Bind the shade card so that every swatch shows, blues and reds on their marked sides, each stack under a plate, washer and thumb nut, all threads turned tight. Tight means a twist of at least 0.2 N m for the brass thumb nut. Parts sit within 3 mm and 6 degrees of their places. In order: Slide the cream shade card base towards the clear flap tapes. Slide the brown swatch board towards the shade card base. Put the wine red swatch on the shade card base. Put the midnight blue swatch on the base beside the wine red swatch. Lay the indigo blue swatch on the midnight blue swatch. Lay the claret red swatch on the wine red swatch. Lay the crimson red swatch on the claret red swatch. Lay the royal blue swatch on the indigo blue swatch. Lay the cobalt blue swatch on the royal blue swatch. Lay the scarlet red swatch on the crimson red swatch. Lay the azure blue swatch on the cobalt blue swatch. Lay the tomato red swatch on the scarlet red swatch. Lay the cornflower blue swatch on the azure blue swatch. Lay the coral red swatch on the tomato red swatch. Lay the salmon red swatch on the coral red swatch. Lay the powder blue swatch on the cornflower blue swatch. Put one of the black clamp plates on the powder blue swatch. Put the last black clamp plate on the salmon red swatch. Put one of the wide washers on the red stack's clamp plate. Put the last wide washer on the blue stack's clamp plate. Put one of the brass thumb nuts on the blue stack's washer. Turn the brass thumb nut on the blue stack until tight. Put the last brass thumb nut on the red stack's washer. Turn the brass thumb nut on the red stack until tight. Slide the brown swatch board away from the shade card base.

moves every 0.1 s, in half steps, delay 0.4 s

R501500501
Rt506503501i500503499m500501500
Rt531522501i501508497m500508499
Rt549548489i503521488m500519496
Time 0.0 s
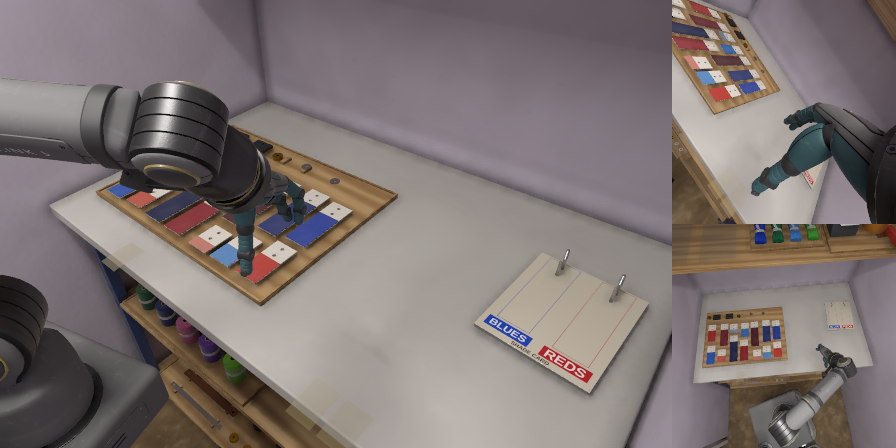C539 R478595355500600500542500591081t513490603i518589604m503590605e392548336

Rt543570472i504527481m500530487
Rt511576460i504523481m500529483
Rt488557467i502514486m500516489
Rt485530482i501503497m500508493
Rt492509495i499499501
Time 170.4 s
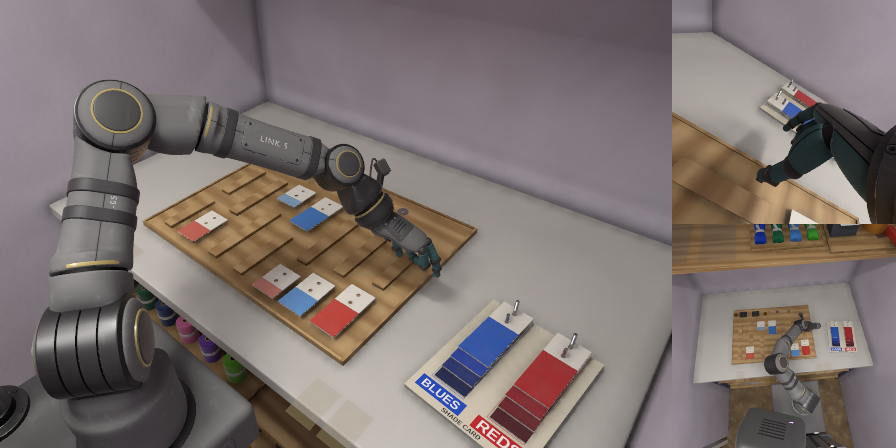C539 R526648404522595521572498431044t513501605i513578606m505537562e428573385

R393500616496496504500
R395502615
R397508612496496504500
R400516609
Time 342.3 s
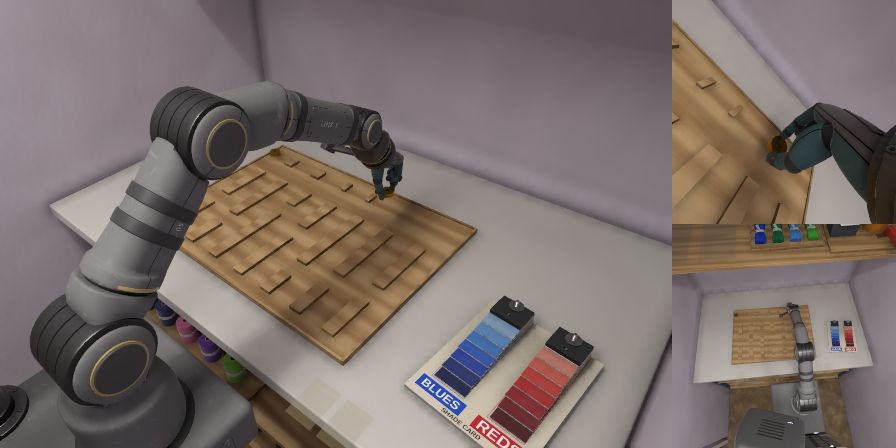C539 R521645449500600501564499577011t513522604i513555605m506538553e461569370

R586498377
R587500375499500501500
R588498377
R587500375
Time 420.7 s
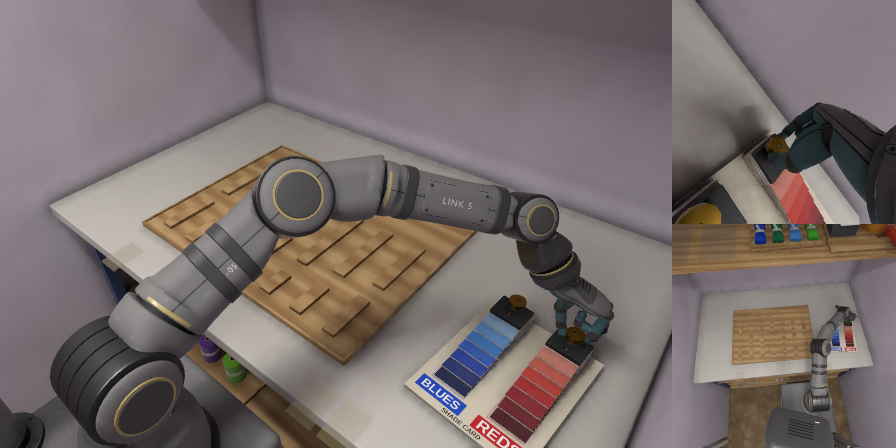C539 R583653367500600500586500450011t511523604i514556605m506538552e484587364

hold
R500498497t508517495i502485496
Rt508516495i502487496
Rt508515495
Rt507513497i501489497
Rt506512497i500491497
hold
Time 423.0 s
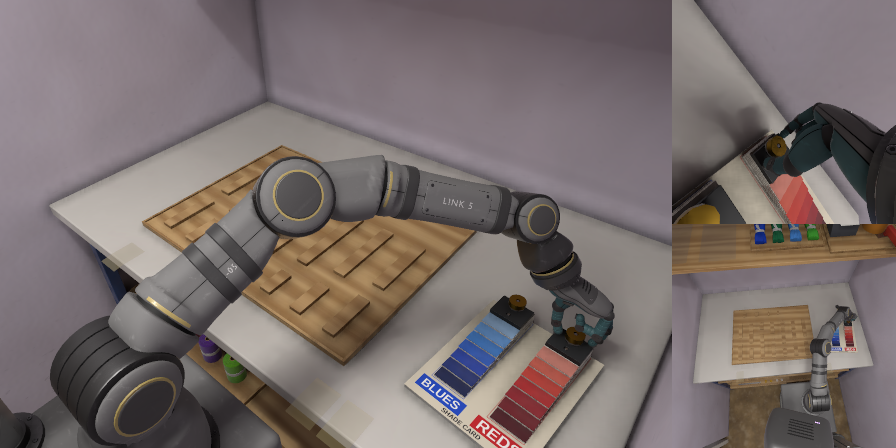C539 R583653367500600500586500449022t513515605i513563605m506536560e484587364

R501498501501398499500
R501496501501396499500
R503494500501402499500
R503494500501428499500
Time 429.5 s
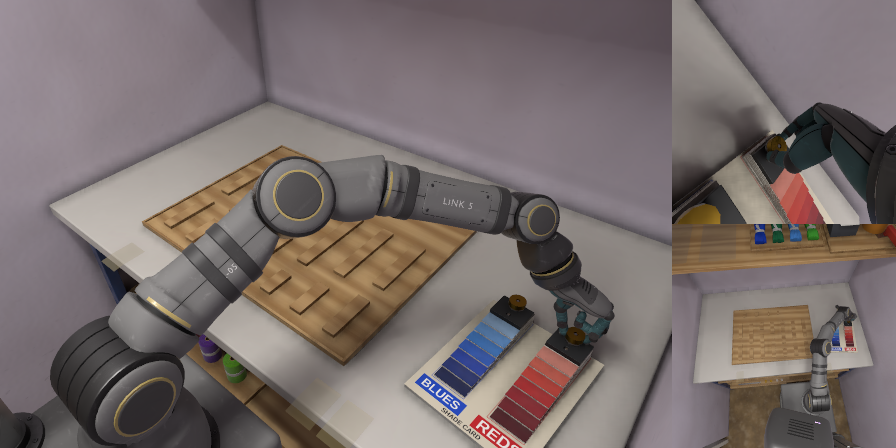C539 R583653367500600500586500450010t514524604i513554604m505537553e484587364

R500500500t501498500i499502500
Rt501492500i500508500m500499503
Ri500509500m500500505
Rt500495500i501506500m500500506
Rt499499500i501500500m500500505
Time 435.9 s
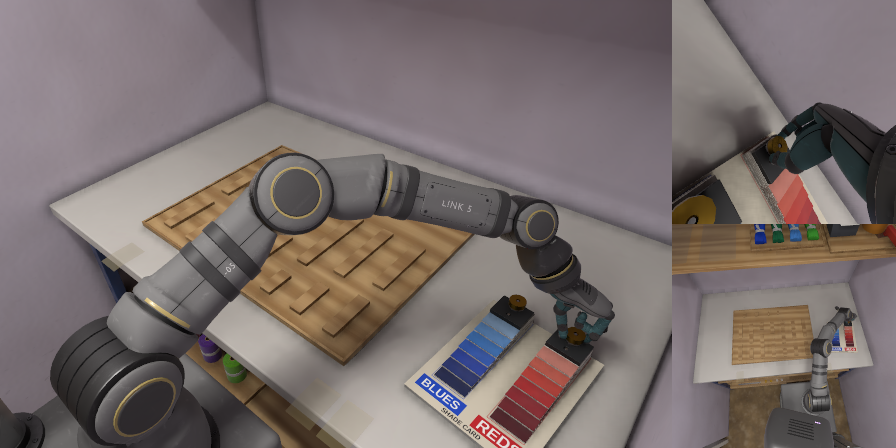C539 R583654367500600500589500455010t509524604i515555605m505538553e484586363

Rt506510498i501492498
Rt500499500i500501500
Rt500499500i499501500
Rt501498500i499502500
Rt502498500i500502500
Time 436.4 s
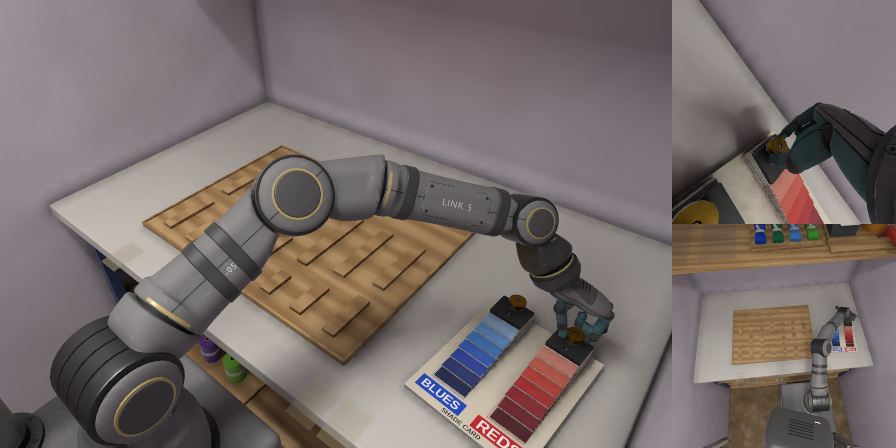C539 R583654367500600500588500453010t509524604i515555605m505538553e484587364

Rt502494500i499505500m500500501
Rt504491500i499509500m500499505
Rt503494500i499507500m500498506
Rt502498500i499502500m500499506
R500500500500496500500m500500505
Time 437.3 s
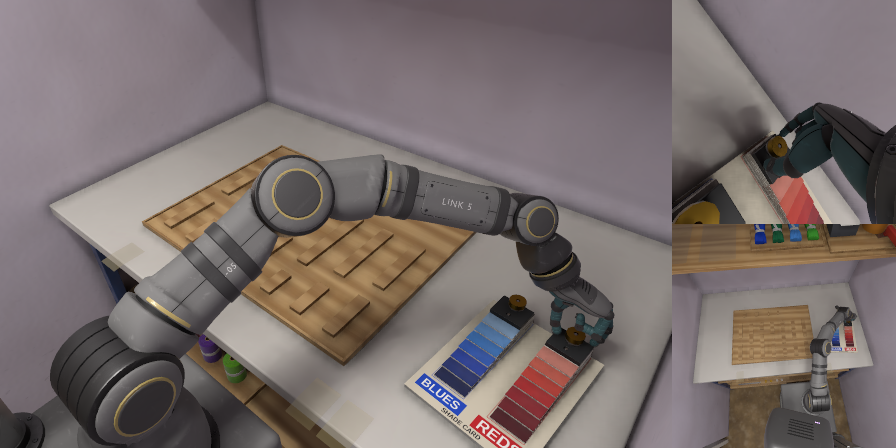C539 R583653367500600500588500452024t512514604i513565605m505536558e484587364

R499498501500394500500
R501496501500398497500
R503494500500424497500
hold
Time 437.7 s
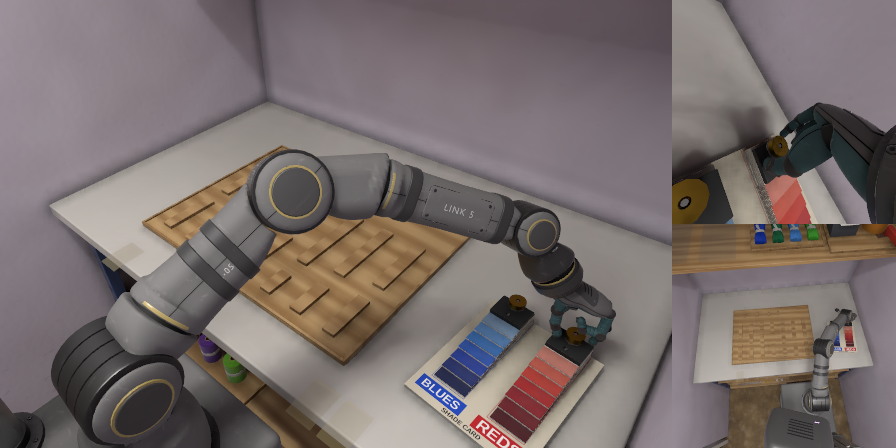C539 R583654367499600500597501475023t513515604i513564605m505537562e484581359

R501494501501480499500
hold
hold
R500500500
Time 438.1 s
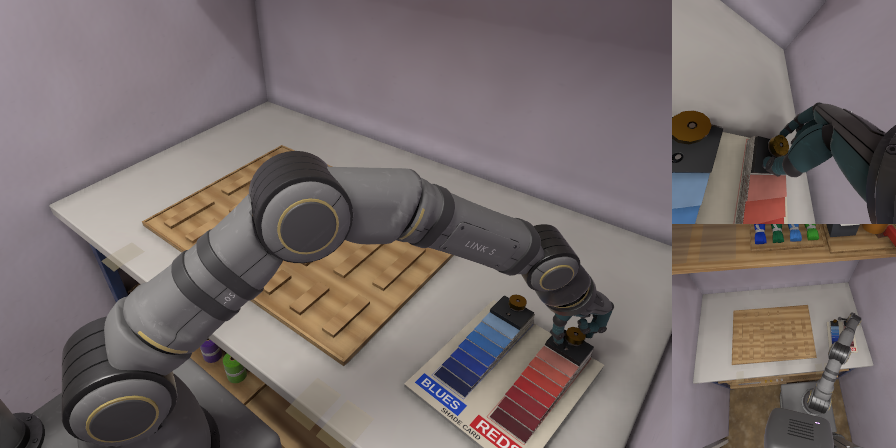C539 R583654367499600499596501528023t513515604i513564605m505537562e489574341

hold
hold
Rt500505500i500494500
Rt500511500i500489500
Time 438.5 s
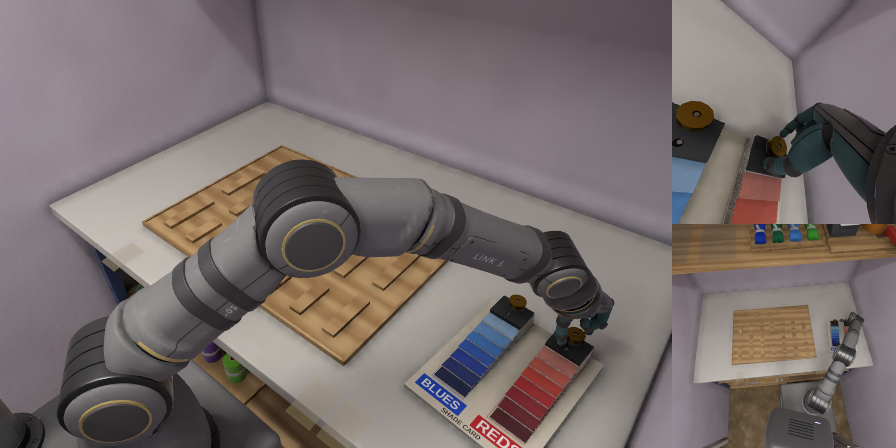C539 R583653367500600500593500536023t513515604i513564605m505537562e490574338

Rt499511500i500489500
Rt500508499i501492498
Rt502520493i503480492m500500498
Rt504532485i506469484m500500497
R500500500500508500500t504534484i506468483
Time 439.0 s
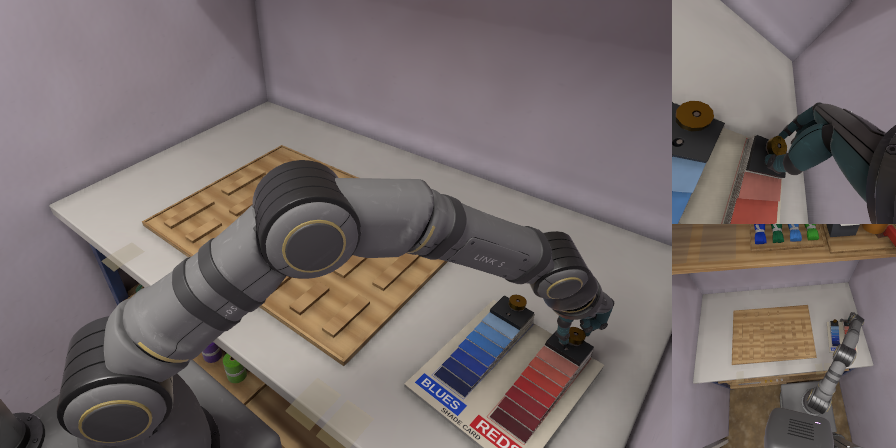C539 R583654367500600500593500536014t513520604i513558606m505537562e491574338

R500500503500524500500t505534484i507467483m500500497
R499498504500538500500m500500497
R499498504500548500500
R499498504500550500500m500500497
R499498504500552500500
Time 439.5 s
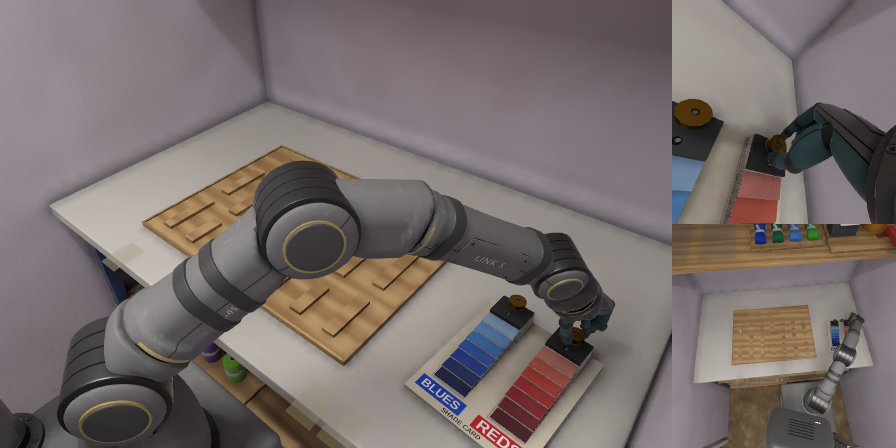C539 R583654366500600500593500536009t513524604i513555605m506537559e491574338

R499498504500544500500
Rt511533484m500500498
hold
R499498504499506499500
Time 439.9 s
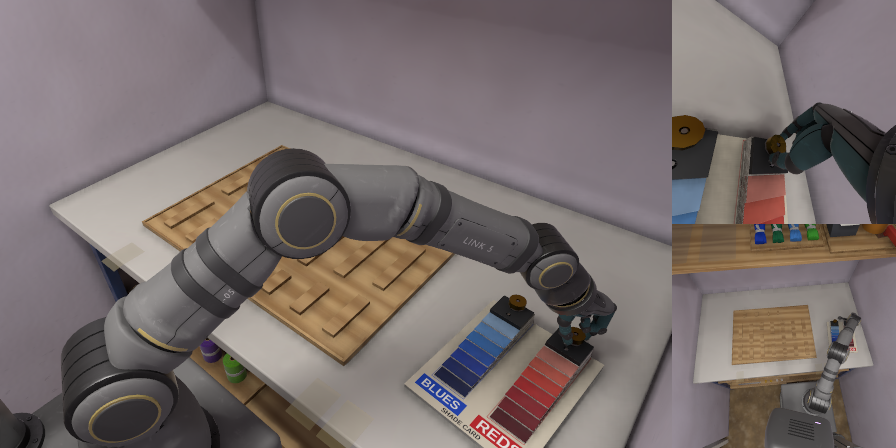C539 R583654366500600500599500515008t509524604i513554604m506537556e488575346

Rt514533484m500501499
hold
hold
R499498504500512500500t515533483i506470484
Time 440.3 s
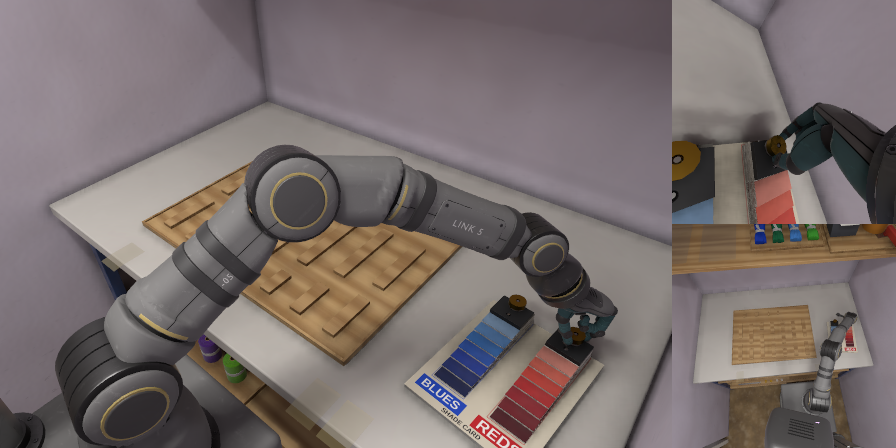C539 R583654366499600500600501496007t506525603i513553604m506537554e486577353

R499498504500524500500
R499498504500534500500
R499496507500536500500t516533483
R499496507501528499500
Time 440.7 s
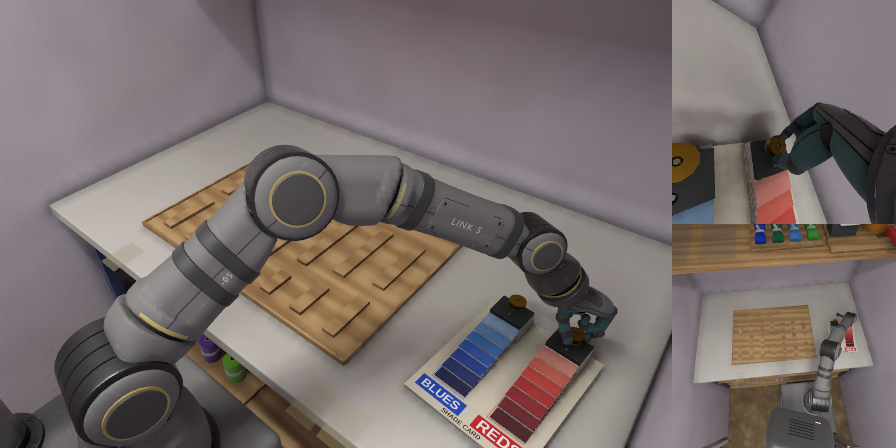C539 R583654366500600499600500495008t506525603i513553604m506538553e485577353

hold
Rt518532484
hold
Rt519532483i505471485
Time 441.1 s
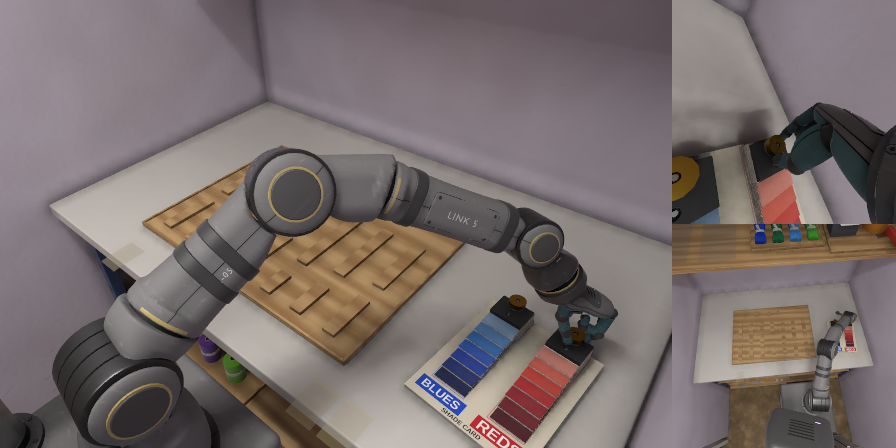C539 R583654366500600499598500482007t506526603i514553604m506538553e484580357

hold
Rt512517495i502485495
Rt500499500i500499500
Ri500501500
Rt500499500i499501500
Rt502499500i500501500
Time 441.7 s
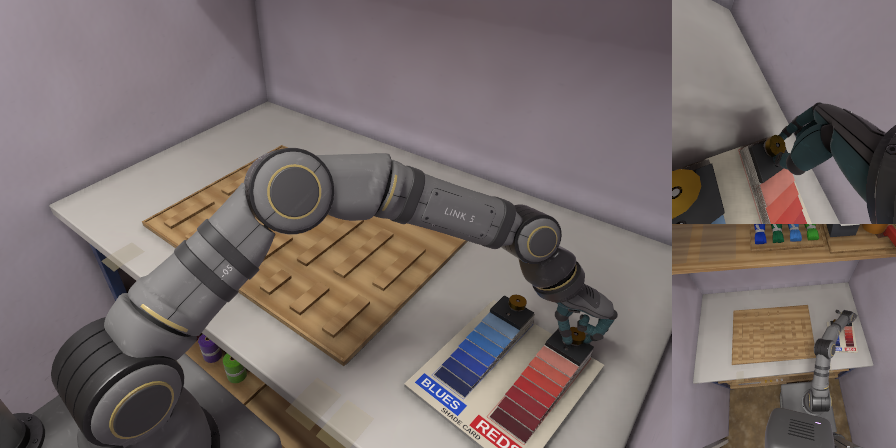C539 R583654366500600500597500475007t505526603i514553604m506538553e484581359

Rt502498500i500501500
Rt506490501i500508500m500499503
Rt508490501i499510500m500499506
Rt507493501i499507500m500498506
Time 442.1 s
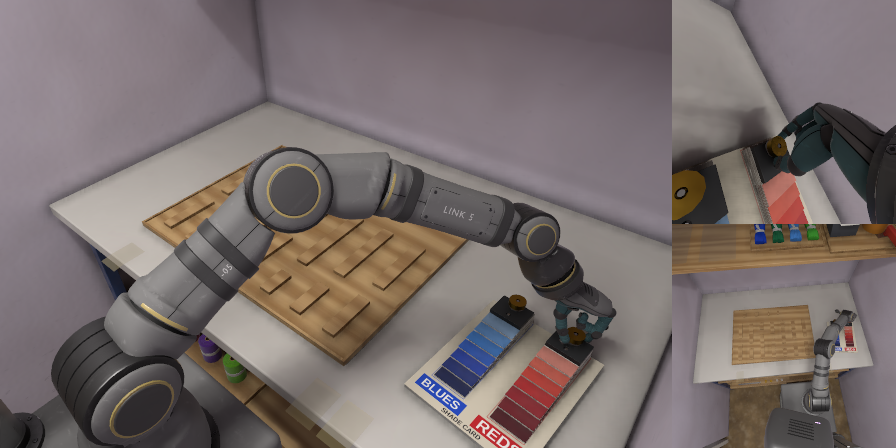C539 R583654367500600500597500475011t503523603i514557605m506538553e484581360

Rt504498501i499501500m500500505
R500494500t502501501m500500504
R500482500
R500470500t501501500
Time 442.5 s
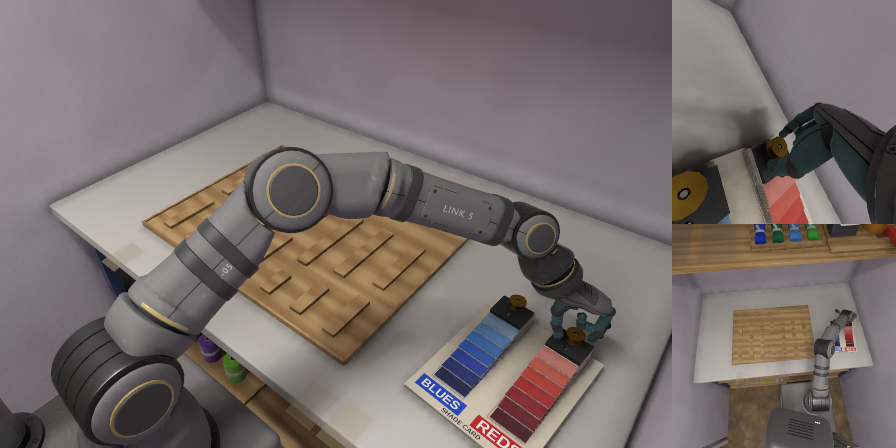C539 R583653367500600500597500475023t509515604i513564605m506537557e484581360

R500460500
R500464500
R500476500
hold
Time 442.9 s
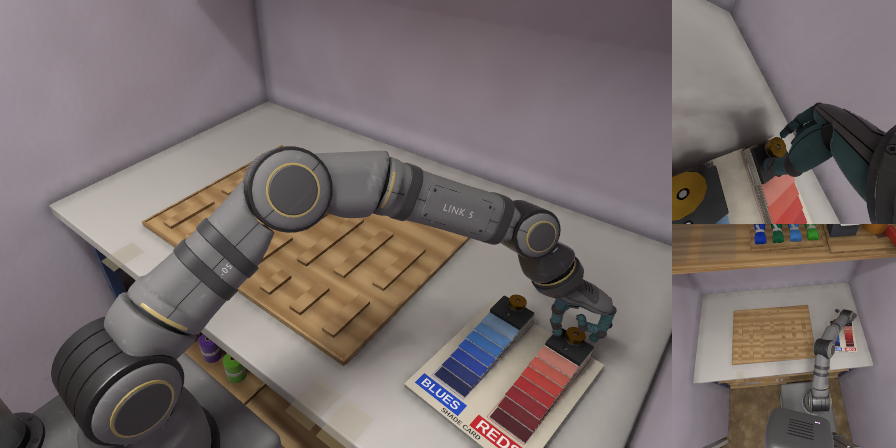C539 R583652367500600500597500474023t512515605i513564605m506536562e484581360

hold
R501498499
hold
hold
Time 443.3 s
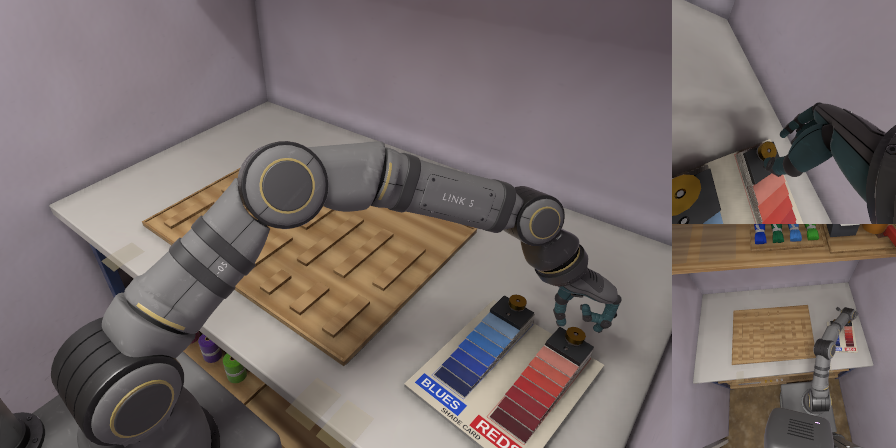C539 R583647367500600500597500474022t512515604i513564605m506536562e483579359

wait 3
R499500499499484501500
R499502499499468501500
R499504499500454500500
R500504500500448500500
R500504500500446500500
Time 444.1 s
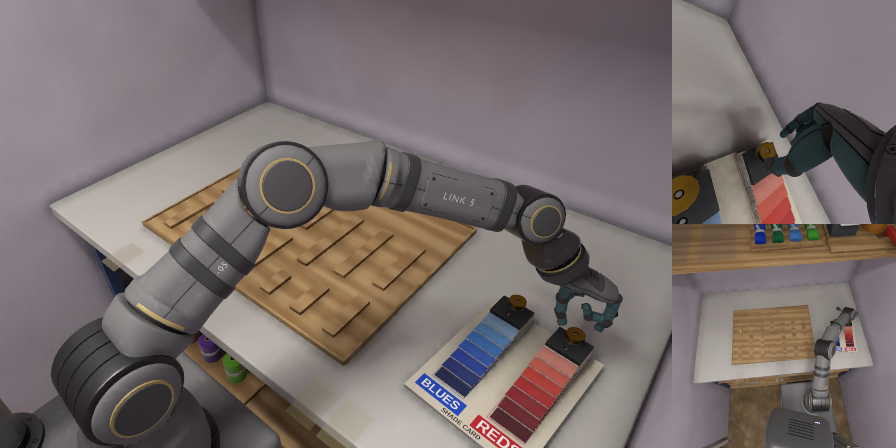C539 R583647367500600500597500475022t512515604i513564605m506536562e483578359

R500502500500446500500
R501502499501446501500
R501502499501446501500
R501500499501446499500
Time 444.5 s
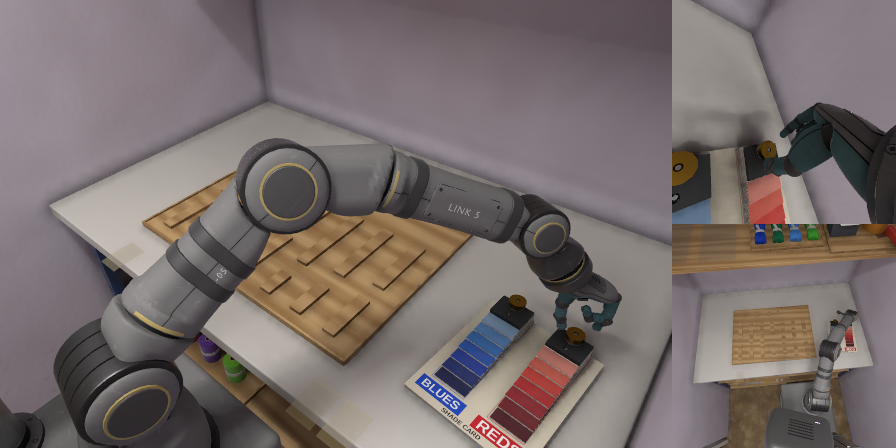C539 R583648367500600500600500497022t512515604i513564605m506536562e484575353

R500500500501446499500
R500500500501446499500e522510446
R500502500500446500500
R500504500500446500500
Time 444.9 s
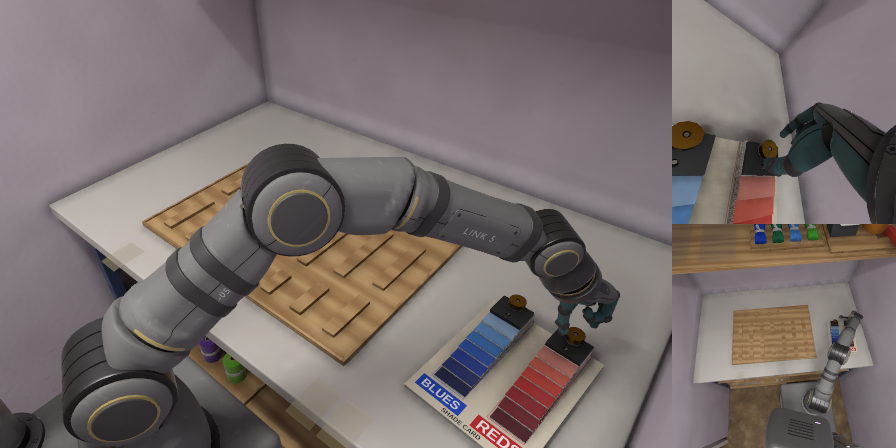C539 R583648367499600499596501526022t512515604i513564605m506536562e487573343

R500504500500446500500
R501504499500446500500
R500504500501448501500
R500512500501460501500
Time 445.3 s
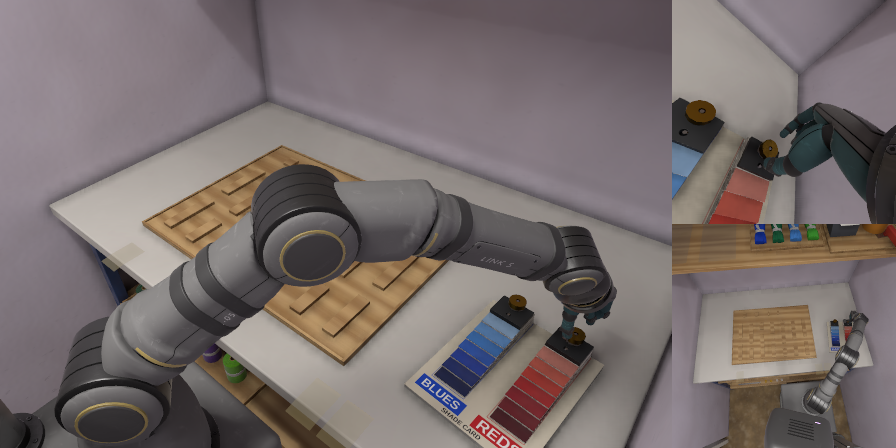C539 R583649367500600500585500553022t512515604i513564605m506536562e491574334

R500520500500474500500
R500522500
R500520500
R500514500
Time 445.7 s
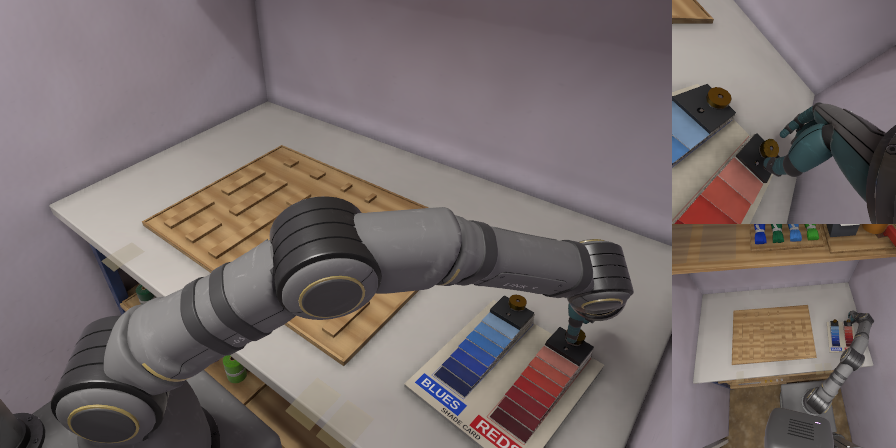C539 R583649367500600500566500575022t512515604i513564605m506536562e495578328

R500510500
hold
hold
hold
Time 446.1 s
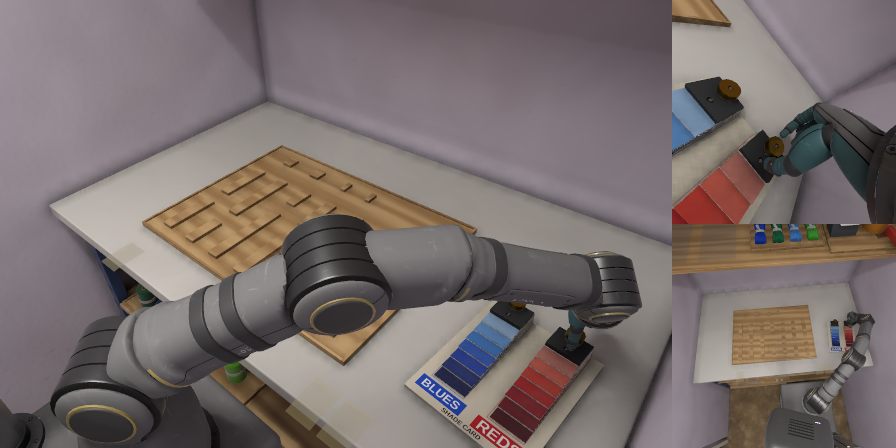C539 R583653367500600499560500580022t512515604i513564605m506536562e497582327

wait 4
Rt500505500i500494500
Rt500511500i500489500
Rt500507500i500492500
Rt501510498i501490498
Rt502520493i503480492m500500498
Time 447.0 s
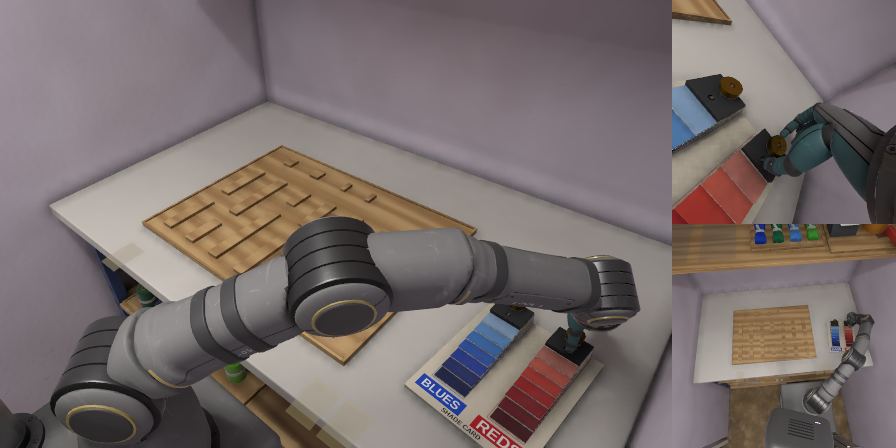C539 R583654367500600499560500580022t512515604i513564605m506536562e497582327

Rt504532485i506469484m500500497
R499498501500508500500t504533484i507468483
R499498501500522500500t503534484i506467483m500500497
R499498504500536500500i507467483
R499498504501546501500m500500497
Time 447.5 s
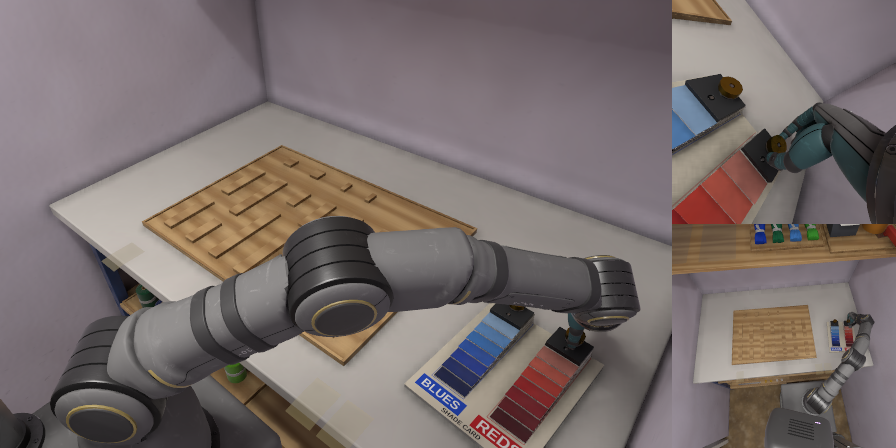C539 R583654367500600499560500580010t513523604i512556605m506536561e498582327

R499498501500550500500
R500498500500552500500
R500498500500544500500t508534483m500500497
hold
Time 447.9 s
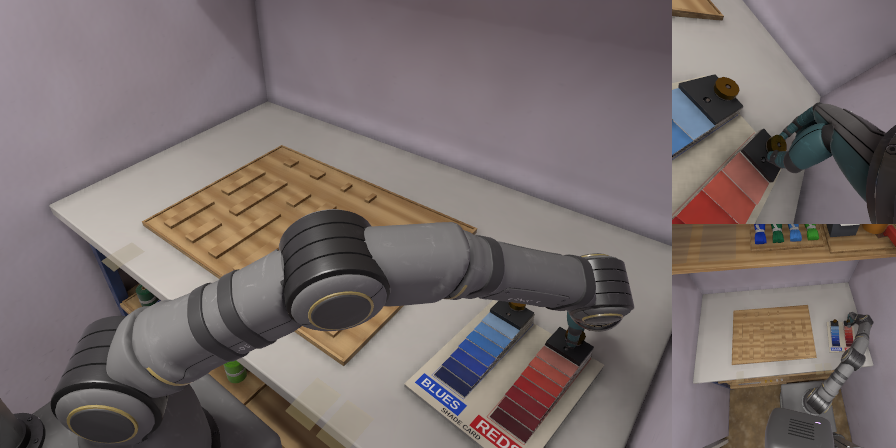C539 R583654367500600499567500574009t512524604i513555605m506536558e496580328

R501498499501514499500
Rt513534483m500501499
hold
hold
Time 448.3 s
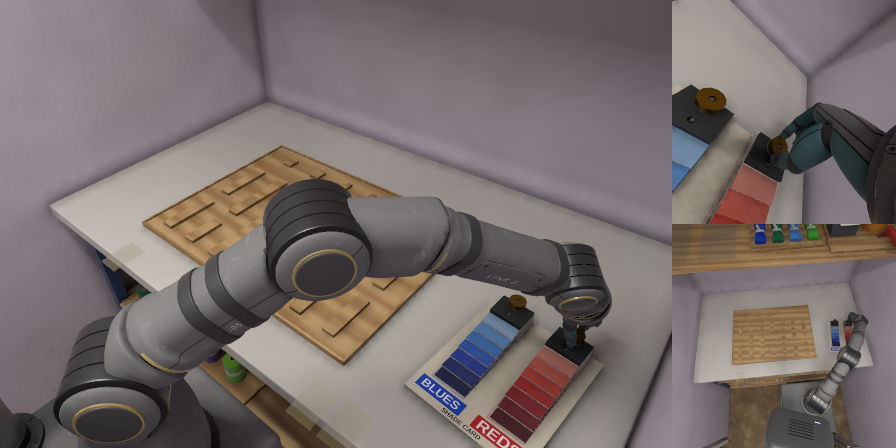C539 R583654367499600500584501554008t507524604i513554605m506536555e493576333

R501498499500512500500t513533484i505470484
R501498499499524501500
R500498500499534501500
R500498500499536499500t514533483
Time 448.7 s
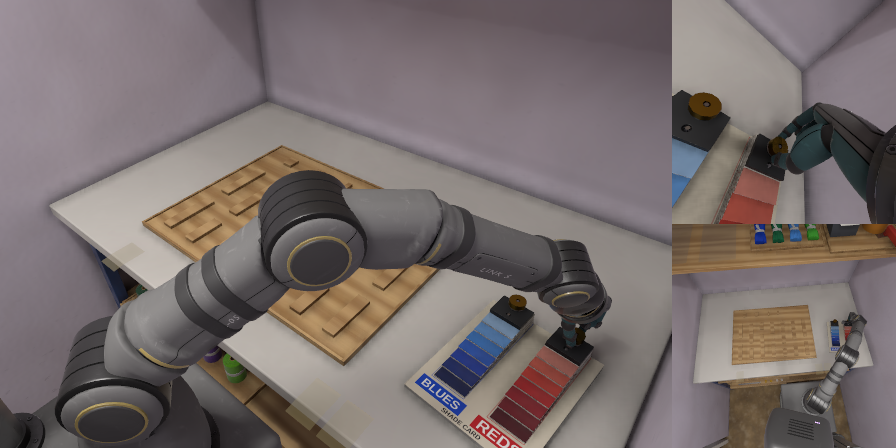C539 R583654367500600500587500549009t507524604i514554605m506537553e492575335

R500498500499528499500t515534483i504469484
hold
Rt517534483
R500498497t518534482
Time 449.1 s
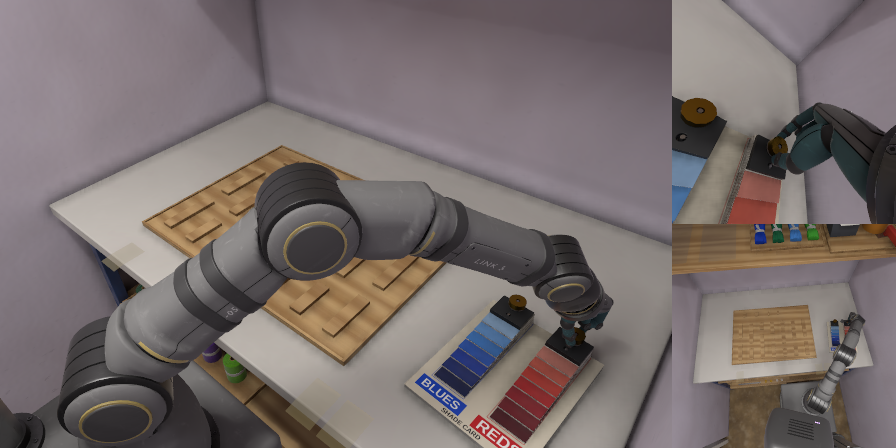C539 R583654367499600500592501539008t506525603i515554605m506537553e491575338

hold
R500498497500502500500t519534482i504470484
R500498497500508500500
R500498497500520500500t520533483i504471485
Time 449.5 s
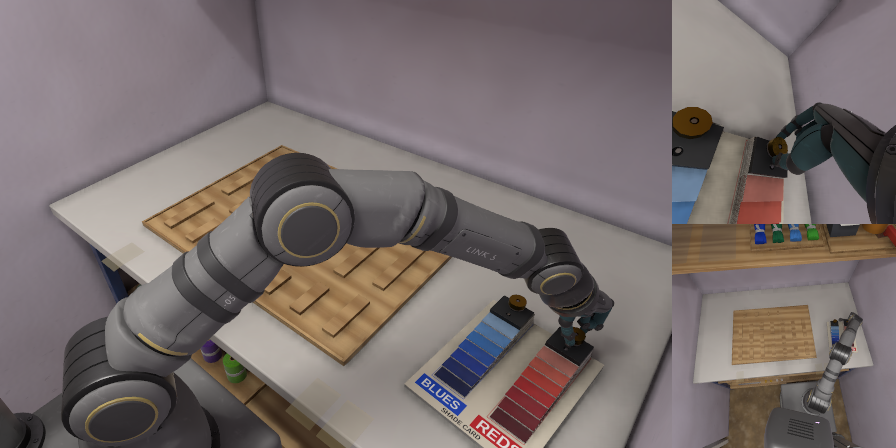C539 R583654367500600500595500530008t505525603i515554605m506537553e489574342

R500498497500530500500
R499498499500538500500
R499498499500534500500t521533482i504472486
hold
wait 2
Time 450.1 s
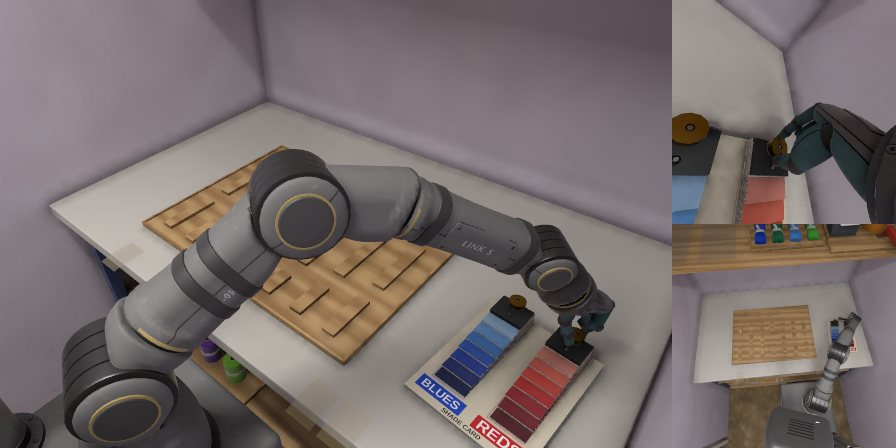C539 R583654367500600500598500522008t505525603i515554605m506537553e488575344

hold
hold
Rt513518494i501484494
Rt500500501i500499500
